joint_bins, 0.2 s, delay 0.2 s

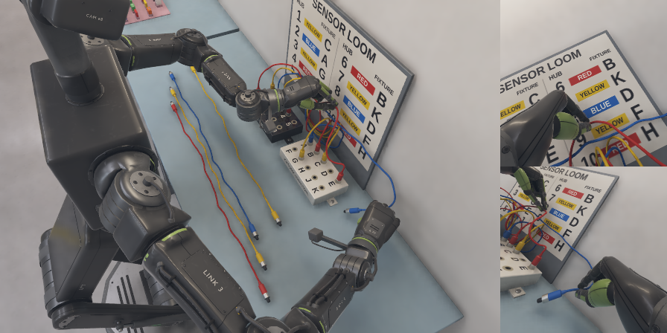R joints 55 71 -83 92 48 17 31, 561 -301 75, 55 41 -73, 66 32 68, 0, tips 16 40 125, 17 54 126, 6 45 62, -10 43 56, -22 42 51. L joints 66 24 -86 106 -27 -68 101, 583 -31 199, 79 -29 -54, -56 0 -83, 0, tips 15 -41 125, 16 -53 126, 7 -45 63, -10 -43 56, -22 -42 51. Torso joints 437. Base. Camera 76 -614 896, 26 55 -79, 91 -42 0

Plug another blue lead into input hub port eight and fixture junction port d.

169 132 89 127 79 133 174 0 128 128 128 128 128 128 128 128 128 128 128 128 128 128 128 135 129 128 130 135 126 127 0 128 128 128 128 128 128 128 128 128 128 128 128 128 128 128 128 128 128 128
